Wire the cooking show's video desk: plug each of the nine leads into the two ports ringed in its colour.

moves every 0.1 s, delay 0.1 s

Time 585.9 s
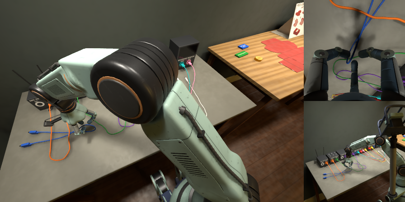C552 R423634318501600500490500599022t500481632i517510633m484510632e496533287

R500501500t500504500i496497500m504497500
hold
R500501500t500504500i496497500
Rt500504500i495498500m504498500
Rt500504500i495498500m504498500
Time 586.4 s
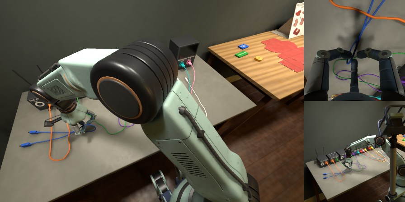C552 R423634318501600500490500599014t500485632i513507633m487507632e496533287

Rt500504500i495498500m504498500
Rt500504500i495497500m504498500
Rt500504500i495497500m504498500
Rt500505500i495497499m504497500
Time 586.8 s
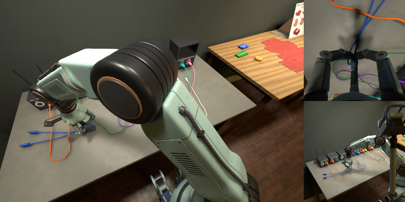C552 R423634318501600500490500599004t500489633i508505634m491505633e496533287

R500498500t500505500i494496499m505497500
R499494500t500501499i498498498m505497499
R497489499m506497499
R487484498m506496498
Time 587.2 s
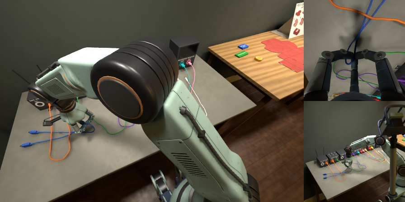C552 R423632318501600500490500599001t500490634i507505635m494503634e496533287

R475479497t500505498i494496496m503498497
R463473496501500501500t500507497i491494494m505497495
R455465495502500503500t500508496i489493492m507496493
R454459495503500506500
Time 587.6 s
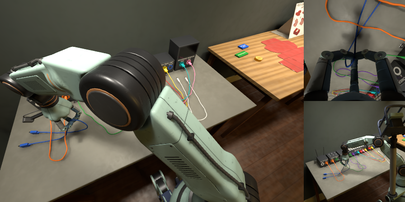C552 R410622316500600501490499599000t500492633i507505634m495502634e491536286

R461456497503500509500
R477450501504500510500
R493444505504500509500
R509442509503500507500
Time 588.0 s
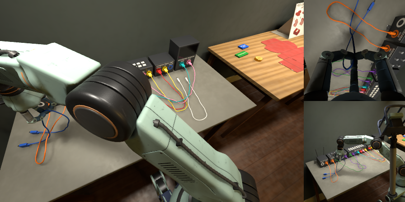C552 R396601316488599506490493599000t500492633i506505634m495502633e486541283

R520444512503500505500
R525447513503500503500
R526447512502500503500
R524449511503500504500
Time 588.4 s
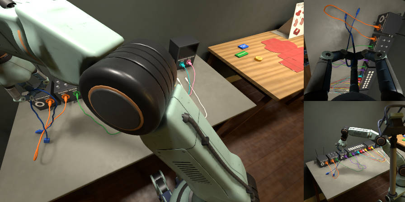C552 R404576321480598510491488599000t500492633i506504634m495502633e495531282

R521451511504500504500
R516458507504500505500
R510465504503500506500
R508468503504500507500
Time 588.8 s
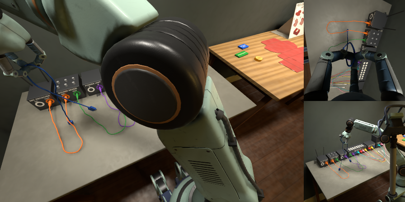C552 R412556325473595515492482598000t500492633i506504634m495502633e504525281

R506466503505501508500
R504462501506501508500
R501459500505500508500
R500466500504500506500
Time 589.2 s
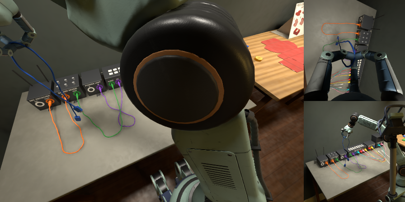C552 R414540326462590522495474596000t500492633i506504634m495502633e509521279

R500479500502500504500
R500490500501500502500
hold
hold
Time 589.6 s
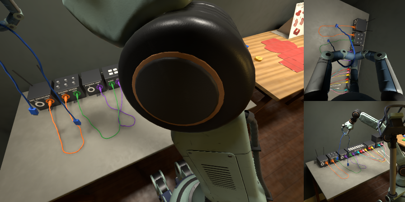C552 R414532326457587525496471596000t500492633i506504634m495502633e509521278

hold
hold
hold
hold
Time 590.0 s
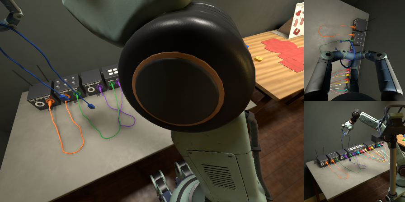C552 R414532326457587525496471596000t500492633i506504634m495502633e509521278

hold
hold
R503500502
R508500504500501500500
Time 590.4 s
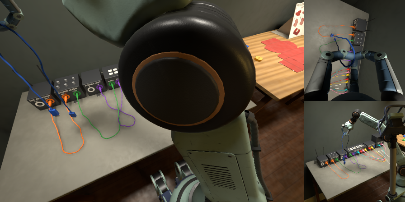C552 R414532326457587525496471596000t500492633i506504634m495502633e509521278

R516499507500504500500
R522499511499505500500
R528500514498506500500
R532500517497507498500
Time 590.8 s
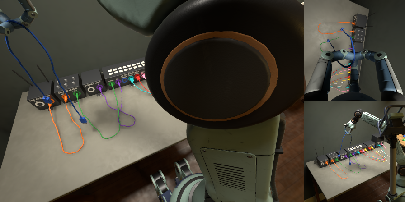C552 R423532331459587527503472596000t500492633i506504634m495502633e518516278

R538500519496509495500
R543500522494510493500
R549500525493511492500
R554500528493513492500
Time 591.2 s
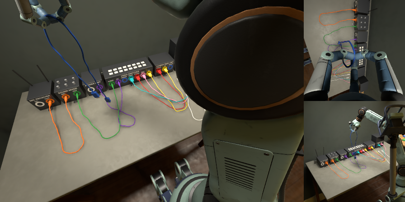C552 R440532339469592525513478597000t500492633i506504634m495502633e522515279

R557500529495514494500
R559500529497514496500
R560500529498514498500
R558500529499513499500
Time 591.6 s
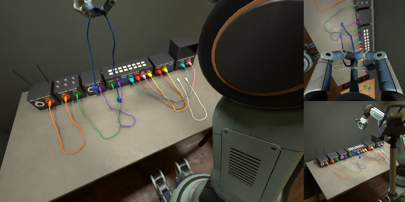C552 R465532352480595523531484594000t500492633i506504634m495502633e529514281

R555501528499513498500
R550502526498512497500
R544508523496511497500
R538514520495509496500
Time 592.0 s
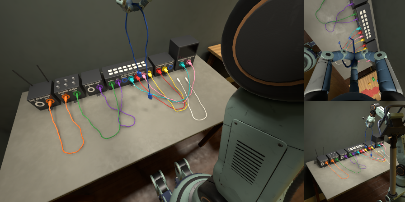C552 R488533364486596523548486587000t500492633i506505634m495502633e535513281

R531517516495508496500
R525518511494507496500
R515517503494505497500
R506517496494503497500
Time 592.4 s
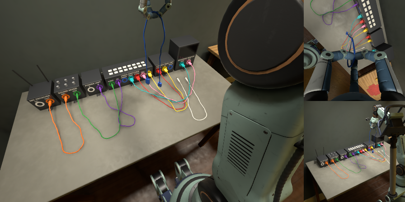C552 R502540369493599516557491582000t500492633i506505634m495502633e536514285

R497520488494502497500
R489524482493501497500
R484527476493501497500
R480529473494500498500
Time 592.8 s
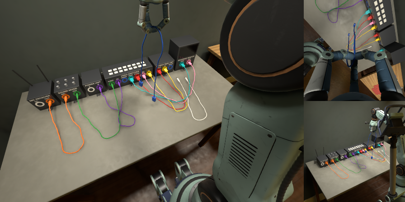C552 R499550363497600506559497581000t500492633i506504634m495502633e536514284

R477530468495500498500
R474531465496500499500
R472533464498500500500
R472536462
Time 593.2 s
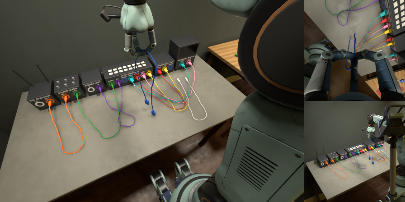C552 R487566347501600500559500581000t500492633i506504634m495502633e538510276

R472540461
R472543462
R473545464
R474546465
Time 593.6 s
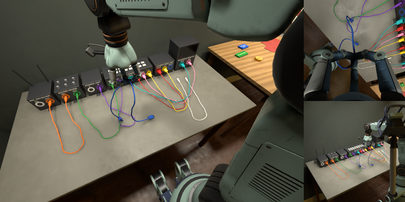C552 R477582332501600500559500581000t500492633i506504634m495502633e539509272

R473547464
R473547464
R475546466
R476546468
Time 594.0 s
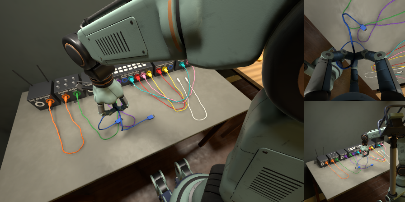C552 R465603316501600500559499581000t500492633i506504634m495502633e536510272

R477546470
R478545472
R480545473
R481543474
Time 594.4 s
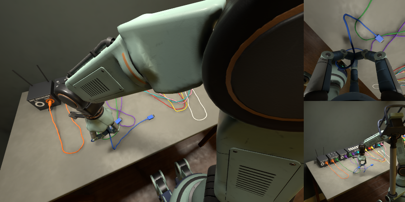C552 R455623302501600500559499581000t500492633i506504634m495502633e526513275

R484537479
R487531483
R490526486
R492523488
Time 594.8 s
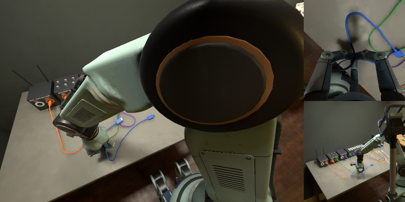C552 R449638293501600500559499581000t500492633i506504634m495502633e514518277

R493520490
R494517492
R496509496
R499503499
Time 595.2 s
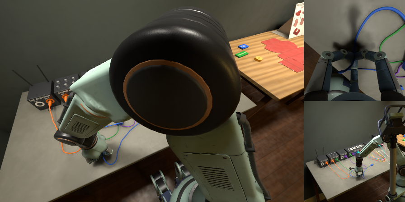C552 R446647289501600500559500581000t500492633i506504634m495502633e507522278

R500500500
hold
hold
R500501500t500502497i495496494m503499495
Rt500494499i504501497m495504498
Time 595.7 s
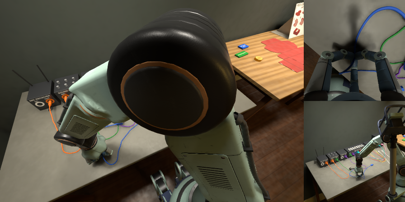C552 R446647289500600500559500581000t500492633i506504634m495502633e507522278

R500499500t500489501i510505499m489507500
R500495500t500489501i511505499m490507500
R500488500m492505501
R501481501t500498500i504502501
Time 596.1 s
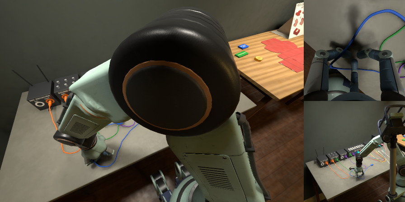C552 R446645289500600500559500581018t500482633i515508632m486508632e507522278

R502474502
R506472504501502499500
R515481512502504498500
R525492520502506497500
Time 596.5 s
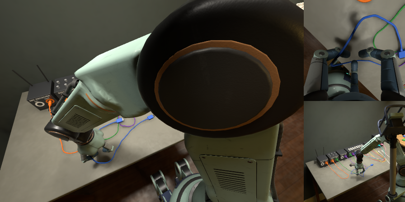C552 R448635291501600501561499580022t500481633i517510633m484510633e513518276

R535499529503509497500
R542502535505511496500
R546503538505513495500
R548503540505513494500
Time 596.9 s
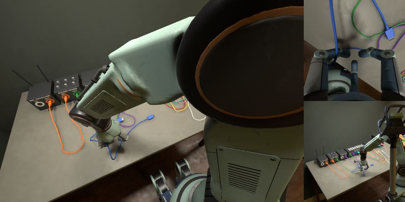C552 R464634304506600506571492570022t500481633i517510633m484510633e521515277

R549503540505513494500
R548503539505513494500
R544503537504511494500
R539503533504510494500
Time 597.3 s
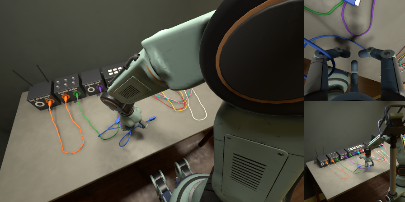C552 R485635321516598509582482554022t500481633i517510633m484510633e528514279

R528502524503508496500
R518501515502505497500
R508501507
hold
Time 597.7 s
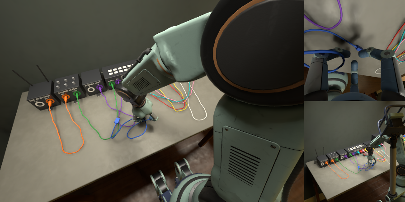C552 R497636330522597510586476545022t500481633i517510633m484510633e529514281

R500500500
hold
Rt500500501
Rt500512507
Rt500518500
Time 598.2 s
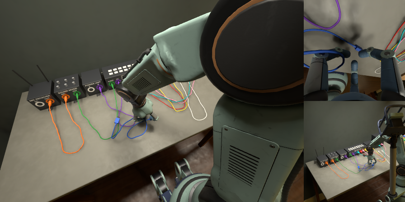C552 R497636331522597511586476545022t500481633i517510633m484510633e529514282

Rt500524489
Rt500527481
Rt500524479
Rt500521478
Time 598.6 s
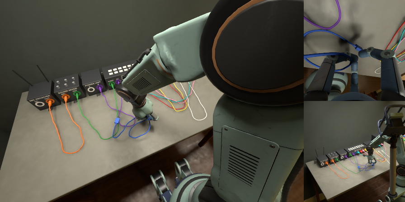C552 R497636331522597511586476545013t500506626i517510633m484510633e529514282

Rt500514482
hold
hold
hold
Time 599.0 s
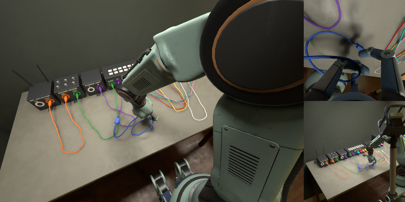C552 R497636331522597511586476545028t500527604i517510633m484510633e529514282

hold
Rt500497509i493496504m508495503
Rt500485526i512507507m489506507
Rt500476533i520512507m480511507
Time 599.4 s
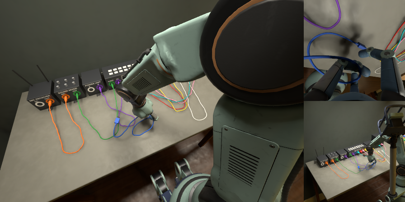C552 R497636331522597511586476545027t500528604i516509634m484509633e529514282

Rt500480521i521512507m480512507
Rt500477515i521513504m479512504
Rt500464518i516509503m484510503
Rt500463517i514508502m485508503
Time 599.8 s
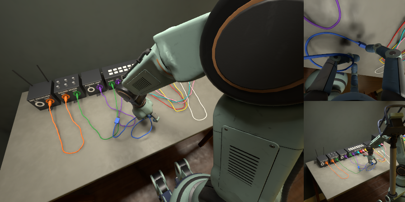C552 R497636331522597511586476545041t500504635i536521643m466520642e529514282

Rt500457513i511506502m489506502
Rt500454503i509505502m491505502
Rt500457497i508505501m492505501
Rt500464492i508505501m492505502
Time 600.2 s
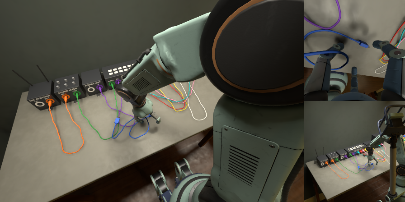C552 R497636331522597511586476545093t500453654i552530646m450529645e529514282

Rt500472490i508505500m493504501
Rt500482493i508504501m493504501
Ri506503501m494504501
Rt500497499i507504500m492504500
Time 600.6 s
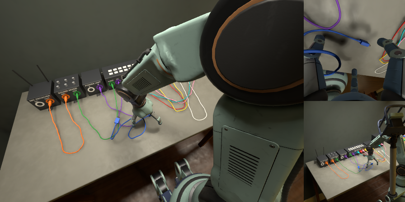C552 R497636331522597511586476545135t500413644i561535647m441534647e529514282

Rt500501500i508505498m492505499
Rt500503501i509505498m491505498
Ri509505497m491505497
Rt500501500m493504497
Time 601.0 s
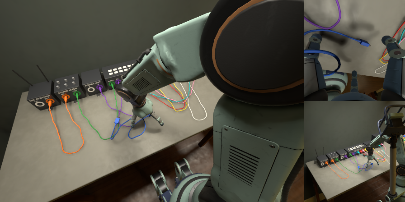C552 R497636331522597511586476545142t500411644i570541646m431540646e529514282

hold
hold
Rm499501500
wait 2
Rt500508502i492496502m508495502
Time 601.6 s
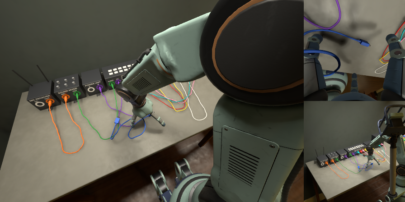C552 R497636331522597511586476545142t500412644i576544644m424544644e529514282

Rt500514505i483490506m517490506
Rt500535510i476486508m524486508
Rt500535508i476486505m524486505
Rt500536505i476486503m524486503
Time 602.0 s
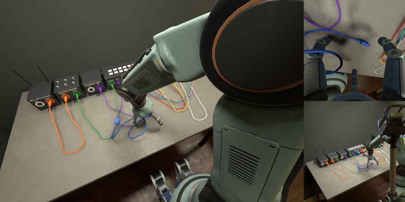C552 R497636331522597511586476545118t500435651i559534650m441534650e529514282

Rt500524500i476486500m524486500
Rt500517498i476486498m524486498
Rt500512497i478488496m522487496
Rt500513494i484491495m516491495
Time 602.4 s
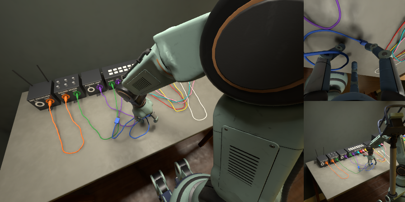C552 R497636331522597511586476545053t500466653i530517651m470518651e529514282

Rt500511495m509495497
hold
hold
R501500504500499500500t500490495i510506488m490506488
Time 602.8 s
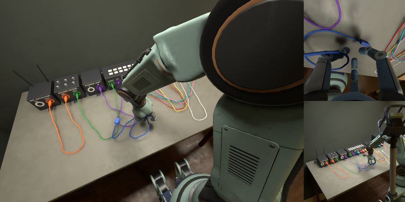C552 R497636331522597511586476545027t500478647i518511646m482511647e529514282

R502500507500497500500t500490489i509505486m491505485
R503500508500497500500t500491486i509505488m491505487
R502500508500497500500t500498490i499499495m500500495
R501500505t500503495i494497499m506497499
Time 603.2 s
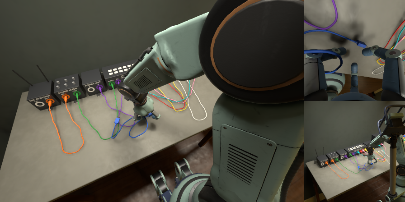C552 R498636333522597511584476548044t500469635i526515633m474515633e529514282

R500500502500499500500i491495500m509494500
R500500500t500504499i495497500m505497500
Rt500506500i496497500m504497500
Rt500505501
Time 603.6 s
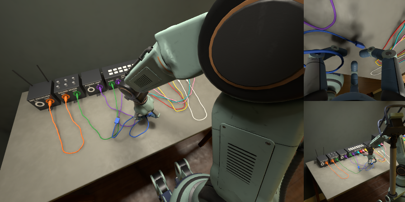C552 R498636334521597512583476550030t500473633i518511633m481511633e529514283

Rt500517503
Rt500518502
Rt500523493
Rt500526483
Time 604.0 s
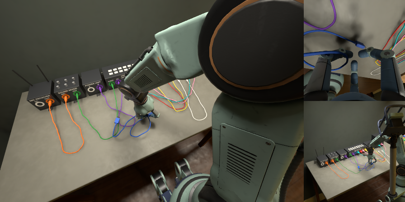C552 R498636334521597512583476549016t500491635i517509633m483510633e529514283

Rt500525481
Rt500522479
Rt500518481
hold
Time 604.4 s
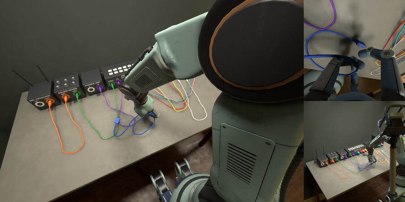C552 R498636334521597512583476549023t500520613i517509633m483509633e529514283

hold
hold
hold
R499504506
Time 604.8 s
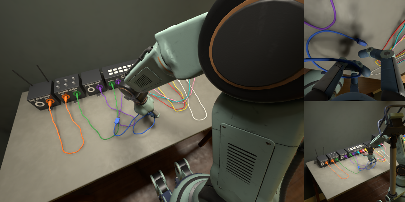C552 R498636334521597512583476549029t500529603i517509633m483509633e529514283

R498508514
R496512521
R496515524500499500500
R497516517
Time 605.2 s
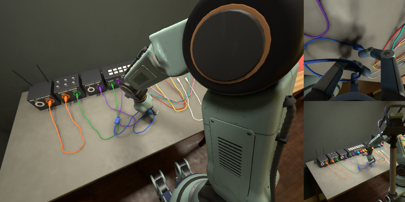C552 R497640341521597511583476550029t500529603i517509633m483509633e526517287

R498514508
R498508504t500500499
R498503504
R498501505
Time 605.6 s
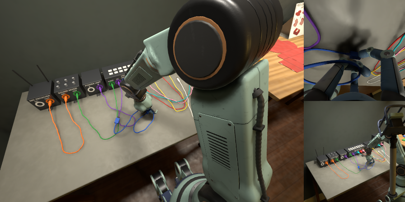C552 R496645345521597512583476550029t500529602i517509633m483509633e523521292

R497501505
R497501505t500500501
R497502505
R498504504
